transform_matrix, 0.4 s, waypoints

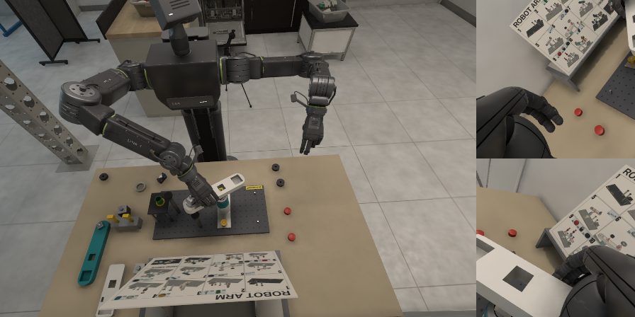R 521 78 204, -12 17 -98, 83 56 -1, 46, tips 12 9 105, 18 68 105, 3 67 105, -10 67 102, -23 66 91. L 403 420 292, -1 0 -100, -96 27 1, 40, tips 13 -13 105, 20 -66 105, 5 -66 105, -9 -33 56, -18 -33 50. Base. Camera 878 171 899, -59 2 -81, 7 100 -3
right matrix: -0.550 0.826 -0.124 0.521 0.808 0.564 0.171 0.078 0.211 -0.007 -0.977 0.204; gripper: 0.046; thumb: 0.012 0.009 0.105; index: 0.018 0.068 0.105; middle: 0.003 0.067 0.105; ring: -0.010 0.067 0.102; little: -0.023 0.066 0.091
left matrix: -0.268 -0.963 -0.008 0.403 -0.963 0.268 -0.001 0.420 0.004 0.008 -1.000 0.292; gripper: 0.040; thumb: 0.013 -0.013 0.105; index: 0.020 -0.066 0.105; middle: 0.005 -0.066 0.105; ring: -0.009 -0.033 0.056; little: -0.018 -0.033 0.050
base: 0.000 0.000 0.000

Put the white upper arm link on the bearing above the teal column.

right matrix: -0.543 0.830 -0.126 0.520 0.811 0.557 0.178 0.075 0.217 -0.005 -0.976 0.183; gripper: 0.031; thumb: 0.012 0.031 0.101; index: 0.017 0.061 0.104; middle: 0.004 0.058 0.103; ring: -0.010 0.064 0.102; little: -0.023 0.063 0.091
left matrix: -0.274 -0.962 -0.009 0.403 -0.962 0.274 0.006 0.420 -0.003 0.010 -1.000 0.293; gripper: 0.041; little: -0.017 -0.033 0.049
